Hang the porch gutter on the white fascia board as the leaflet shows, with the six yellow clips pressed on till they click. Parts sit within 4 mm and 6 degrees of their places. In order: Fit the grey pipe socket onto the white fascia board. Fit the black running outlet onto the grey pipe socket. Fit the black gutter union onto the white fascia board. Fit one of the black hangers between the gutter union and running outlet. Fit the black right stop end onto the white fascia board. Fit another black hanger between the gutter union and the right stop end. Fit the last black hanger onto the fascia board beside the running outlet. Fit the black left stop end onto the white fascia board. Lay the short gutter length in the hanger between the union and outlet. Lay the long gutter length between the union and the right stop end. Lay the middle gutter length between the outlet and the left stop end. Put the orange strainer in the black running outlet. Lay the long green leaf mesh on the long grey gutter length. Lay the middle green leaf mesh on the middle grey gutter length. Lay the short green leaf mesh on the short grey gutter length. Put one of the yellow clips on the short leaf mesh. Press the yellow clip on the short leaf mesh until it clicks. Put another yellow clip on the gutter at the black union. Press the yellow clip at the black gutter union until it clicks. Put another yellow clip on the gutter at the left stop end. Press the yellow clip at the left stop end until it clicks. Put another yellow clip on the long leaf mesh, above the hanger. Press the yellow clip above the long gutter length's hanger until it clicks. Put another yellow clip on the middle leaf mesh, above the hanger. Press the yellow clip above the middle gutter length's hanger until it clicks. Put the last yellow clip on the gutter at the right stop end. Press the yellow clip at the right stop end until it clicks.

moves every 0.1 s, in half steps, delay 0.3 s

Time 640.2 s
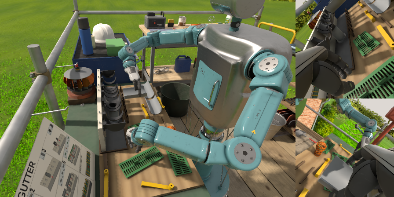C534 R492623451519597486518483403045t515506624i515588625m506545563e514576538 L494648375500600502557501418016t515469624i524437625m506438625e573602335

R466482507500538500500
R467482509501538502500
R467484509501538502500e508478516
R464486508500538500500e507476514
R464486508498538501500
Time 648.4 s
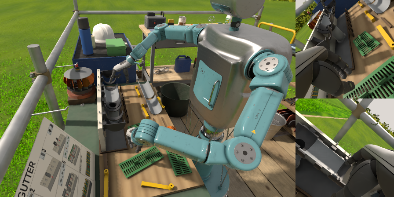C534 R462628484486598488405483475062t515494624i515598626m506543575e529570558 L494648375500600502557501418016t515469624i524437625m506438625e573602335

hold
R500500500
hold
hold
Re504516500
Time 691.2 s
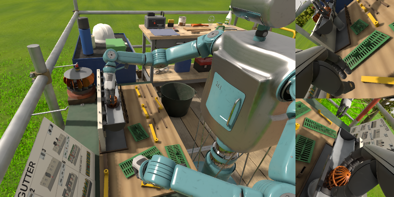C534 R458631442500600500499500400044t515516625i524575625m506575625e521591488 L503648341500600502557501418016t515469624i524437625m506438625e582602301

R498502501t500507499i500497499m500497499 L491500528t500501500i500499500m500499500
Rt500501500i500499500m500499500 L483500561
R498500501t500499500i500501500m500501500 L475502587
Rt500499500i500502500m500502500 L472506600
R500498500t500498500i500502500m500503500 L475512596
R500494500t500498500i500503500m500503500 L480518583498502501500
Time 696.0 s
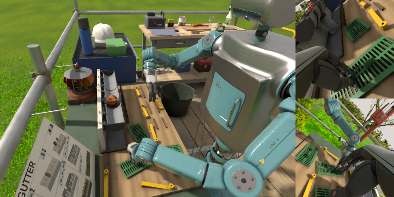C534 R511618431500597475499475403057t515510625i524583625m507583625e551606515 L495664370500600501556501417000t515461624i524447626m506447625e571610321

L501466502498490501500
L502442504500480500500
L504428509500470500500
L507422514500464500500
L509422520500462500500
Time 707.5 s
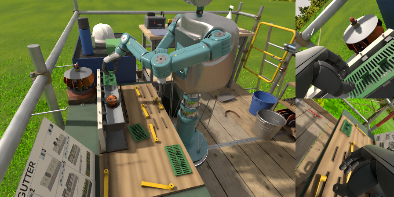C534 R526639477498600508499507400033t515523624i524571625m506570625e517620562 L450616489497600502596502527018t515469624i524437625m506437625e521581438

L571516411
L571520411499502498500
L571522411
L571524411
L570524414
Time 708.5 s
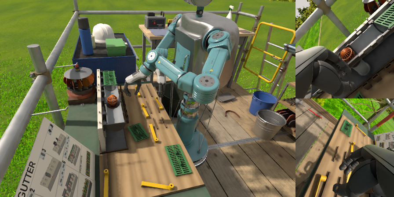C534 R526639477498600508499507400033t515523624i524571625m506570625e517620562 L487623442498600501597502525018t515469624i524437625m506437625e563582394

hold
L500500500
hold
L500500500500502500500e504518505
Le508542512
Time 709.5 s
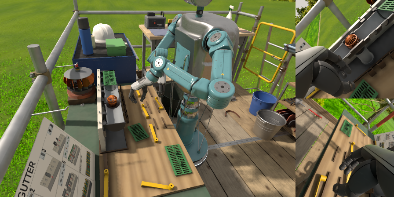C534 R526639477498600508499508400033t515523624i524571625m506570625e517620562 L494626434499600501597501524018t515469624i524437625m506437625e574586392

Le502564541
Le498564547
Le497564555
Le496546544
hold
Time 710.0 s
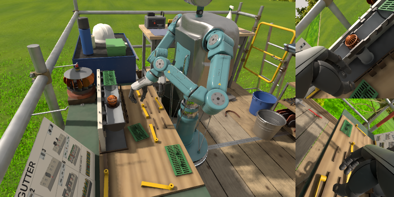C534 R526639477498600508499508400033t515523624i524571625m506570625e517620562 L494626434499600501597501524018t515469624i524437625m506437625e575602401

hold
L528510465
L557522429500498500500
L571528411
L570530414
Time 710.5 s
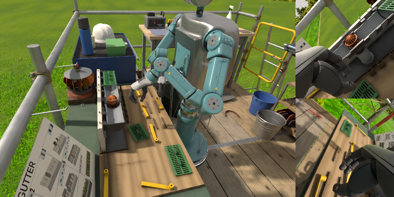C534 R526639477498600508499508400033t515523624i524571625m506570625e517620562 L494626434499600501597501524018t515469624i524437625m506437625e575612409

L568530415499502498500e610454479
L569532416e601460494
L569534416e592470507
L568534415499500498500e579480518
L568534415
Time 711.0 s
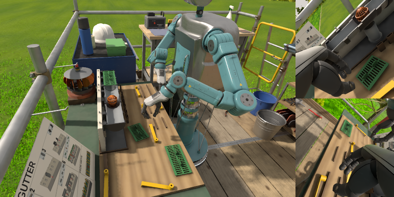C534 R526639477498600508499508400033t515523624i524571625m506570625e517620562 L512634411499600501597500524018t515469624i524437625m506437625e603602400

L568536415
L569538416499500498500
L567538417
L561538424497502499500
L552536433
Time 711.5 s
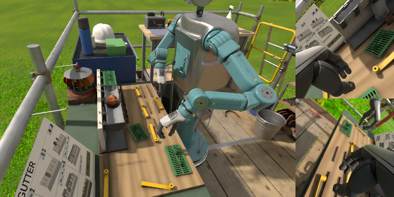C534 R526639477498600508499507400033t515523624i524571625m506570625e517620562 L530643388500600501597500524018t515469624i524437625m506437625e623597405

L536534454
L521530474
L508518489
L503506496
hold
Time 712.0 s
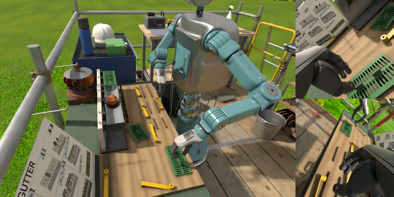C534 R526639477498600508499508400033t515523624i524571625m506570625e517620562 L543652372500600500597500523018t515469624i524437625m506437625e630596408

hold
L499516503
L499530503
L501536502
L501536502
L500532500500502500500
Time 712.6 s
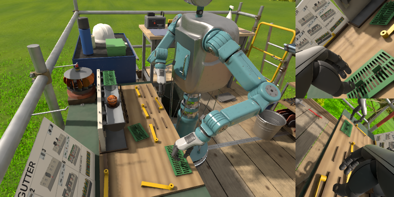C534 R526639477498600508499508400033t515523624i524571625m506570625e517620562 L544655371500600500597500523018t515469624i524437625m506437625e630597409

L500524500
L500512500
L500504500
hold
hold
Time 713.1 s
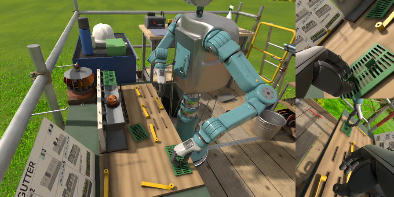C534 R526639477498600508499508400033t515523624i524571625m506570625e517620562 L544663371501600500598499522018t515469624i524437625m506437625e628600410

L500502500t500497500i500503500m500503500
Lt500495500i500505500m500505500
L500502500t500495500i500505500m500505500
Lt500495500i500505500m500505500
Lt500496500i500505500m500505500
Lt500496500i500505500m500506500
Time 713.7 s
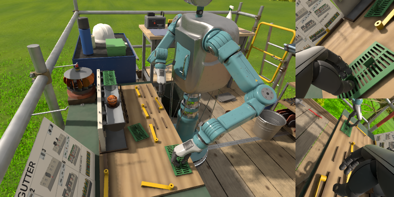C534 R526639477498600508499508400033t515523624i524571625m506570625e517620562 L544664371501600500598499522011t515466624i524440625m506440626e628600410

Lt500495500i500506500m500506500
Lt500499500i500502500m500501500
Lt500494498i499502499m500502498
Lt501489496i498504498m499504497
Lt501486494i498505497m499506496
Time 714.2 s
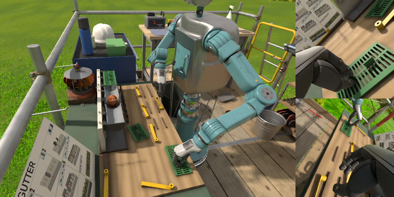C534 R526639477498600508499508400033t515523624i524571625m506570625e517620562 L544664371500600500598500522000t515462625i524447626m507447626e628600410

Lt501488495
Lt501487496i499507498m500507497
L495486504i499507498
L490462511
L476440525
L456428543500498500500
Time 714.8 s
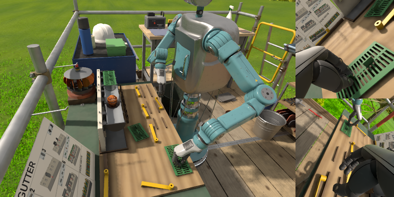C534 R526639477498600508499508400033t515523624i524571625m506570625e517620562 L544664371501600500598499522000t515460624i524447626m506447625e628600410

L442428554
L433430559
L426436555
L420440551
L415444549
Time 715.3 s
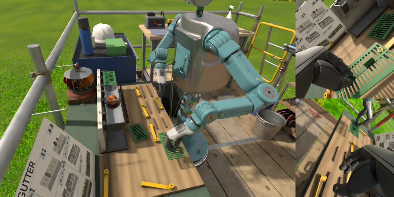C534 R526639477498600508499508400033t515523624i524571625m506570625e517620562 L534648381501600500597499523000t515460625i524447626m507447625e627597407

L411448545503498501500
L410452538
L408454535501498502500e399508484
L405458534e391532503
L398460533
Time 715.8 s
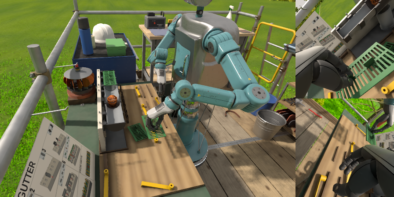C534 R526639477498600508499508400033t515523624i524571625m506570625e517620561 L512633394501600500597499524000t515460625i524447626m507447625e610593396

L396462532
L395466530499498503500
L398472528
L406482525
L424498518
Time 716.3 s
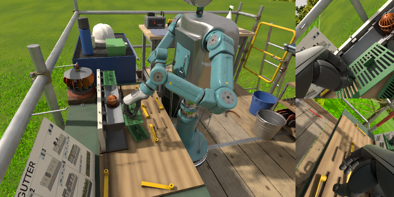C534 R526639477498600508499508400033t515523624i524571625m506570625e517620561 L486623403501600501597499525000t515460625i524447626m507447625e580598397

L456516510
L484522503
L497514499
Lt502487495
hold
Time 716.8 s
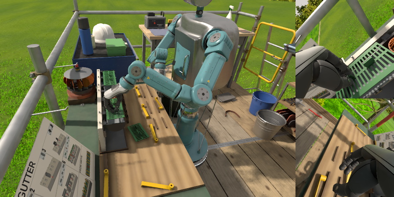C534 R526639477498600508499508400033t515523624i524571625m506570625e517620561 L467622408500600500597499526000t515460625i524447626m507447625e558599405

hold
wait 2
L500502500501500497500
L501506502505502491500
L501508502507504488500
L500510500
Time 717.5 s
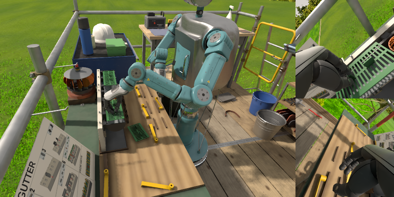C534 R526639477498600508499508400033t515523624i524571625m506570625e517620561 L467623408500600500597500525000t515460624i524447626m507447625e559600405

L500512500
L500512500
L500512500
L497508499
L495504498
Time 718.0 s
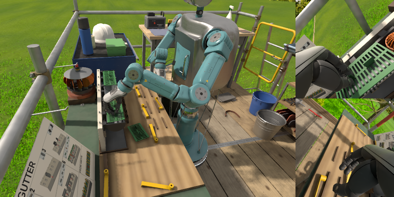C534 R526639477498600508499508400033t515523624i524571625m506570625e517620561 L467626408506600504597493524000t515460624i524447626m507447625e557599406

L497504499499500507500
L503506501497500512500
L505506502497500512500
L503506501497500508500
hold
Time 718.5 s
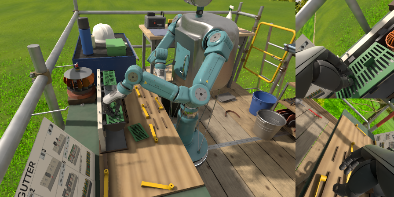C534 R526639477498600508499508400033t515523624i524571625m506570625e517620561 L467628408504600503597495524000t515460624i524447626m507447625e557600406

L500502500
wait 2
Lt501493498i499503499m499503499
Lt500501500i500501500m500501500
L500500500i500499500m500499500
Lt500501500i500498500m500498500
Lt500501500i500497500m500497500
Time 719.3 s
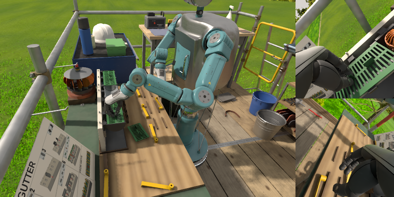C534 R526639477498600508499508400033t515523624i524571625m506570625e517620561 L467629408498600501597502524000t515460624i524446626m506447626e561602406

Lt500503500i500497500m500497500
Lt500509500i500492500m500491500
Lt500510500
Lt500509499m500495500
Lt500506499
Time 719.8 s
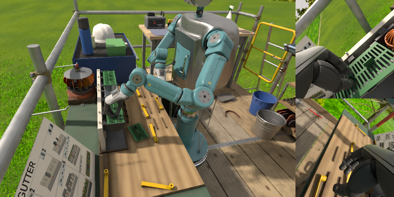C534 R526639477498600508499508400033t515523624i524571625m506570625e517620561 L467629408498600501597501524005t515464625i524443626m507443626e561602406

Lt500500499
Lt500497501
hold
hold
L500498500
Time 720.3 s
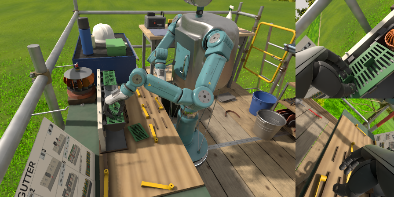C534 R526639477498600508499508400033t515523624i524571625m506570625e517620561 L467629408498600501597502524021t515473624i524437626m507437626e561602406

hold
L500498500
L500498500
L503484501
L505462502
L525464515500494500500
L560490538499488498500
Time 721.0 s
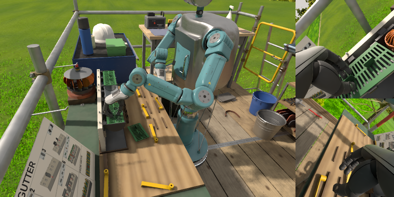C534 R526639477498600508499508400033t515523624i524571625m506570625e517620561 L467628408498600501597502524018t515470625i524437626m507437626e561602406

L586522554498486496500
L589544557501484497500
L579564553501482497500
L565582549500484496500
L542590538500486496500
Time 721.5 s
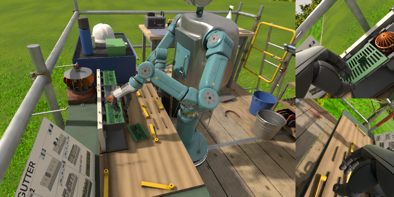C534 R526639477498600508499508400033t515523624i524571625m506570625e517620561 L478625415499600500595501530018t515470625i524437626m507437626e568603404

L516592524501486497500
L496582511499488498500
L490562502499492498500
L490536498
hold
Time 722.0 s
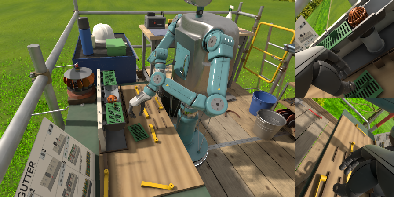C534 R526639477498600508499508400033t515523624i524571625m506570625e517620562 L492645426501600501590499544018t515470625i524437626m507437626e580613409

hold
L500500500
hold
L500502500
L500514500499500503500
L500528500
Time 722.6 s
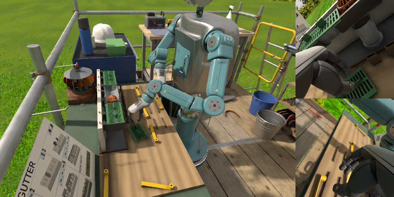C534 R526639477498600508499508400033t515523624i524571625m506570625e517620561 L491654426501600500588499547018t515470625i524437626m507437626e580616412

L500536500499500503500
L500534500e506504504
L500530500e504502503
L500524500
L500514500
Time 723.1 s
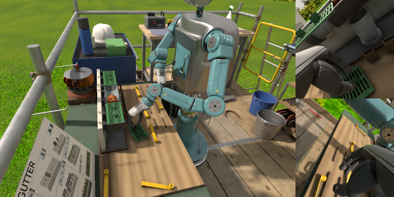C534 R526639477498600508499508400033t515523624i524571625m506570625e517620561 L491660426500600500588500547018t515470625i524437626m507437626e582618414

hold
hold
L500500500t500496500i500504500m500503500
L500502500t500494500i500507500m500506500
Lt500494500
Lt500494499i500507499m500506499
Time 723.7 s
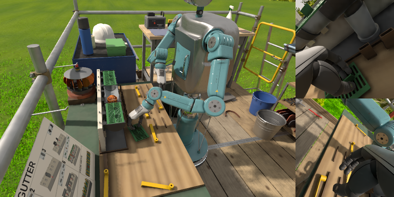C534 R526639477498600508499508400033t515523624i524571625m506570625e517620562 L491664426500600500588500547018t515470625i524437626m507437626e582618414

Lt500494499i500507499m500506499
Lt500494500m500505500
Lt500499500i500501500m500504500
Lt500496498i499502499m499501499
Lt501491496i498504498m499503497
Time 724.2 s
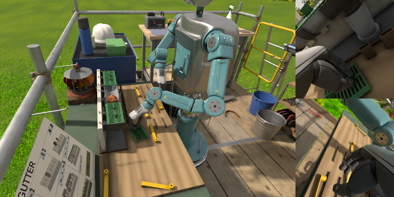C534 R526639477498600508499508400033t515523624i524571625m506570625e517620562 L491664426500600500588500547001t515462624i524446626m507446625e582618414

Lt501487495i498506498m499504497
hold
Li499506498m500505498
hold
L498484501
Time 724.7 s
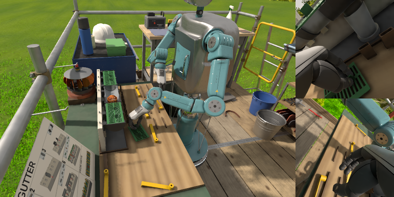C534 R526639477498600508499508400033t515523624i524571625m506570625e517620562 L491664426500600500588500547000t515461624i524447625m506447625e582618414

L499456503500502500500
L498426510500504500500
L500406522500506500500
L496398537500508500500
L494400552499508498500
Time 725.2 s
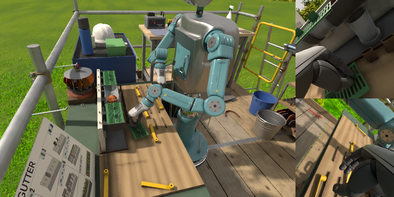C534 R526639477498600508499508400033t515523624i524571625m506570625e517620562 L490658426499600500589501546000t515461624i524448625m507447625e582617413

L486410564499510498500e431490513
L475420574502510499500e418490523
L463430580502508499500
L450440581500508500500
L435450577500510500500
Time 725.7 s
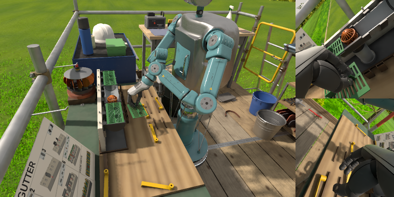C534 R526639477498600508499508400033t515523624i524571625m506570625e517620562 L488633439499600499592501539000t515461624i524448625m507447625e571614413

L423460572500510500500
L414470565500508500500
L407482560500508500500e426460553
L406494554500508500500e435448535
L412508544501508502500e447442519
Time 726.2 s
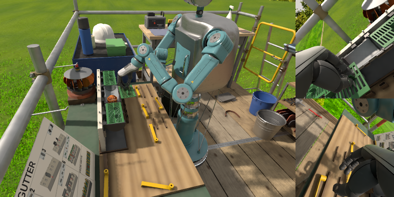C534 R526639477498600508499508400033t515523624i524571625m506570625e517620561 L472619459500600500595500532000t515461624i524448625m507447625e546610426

L434520529501506502500e467462514
L465530515e491492509
L487528506503502501500
L497516499
L501504497501500502500
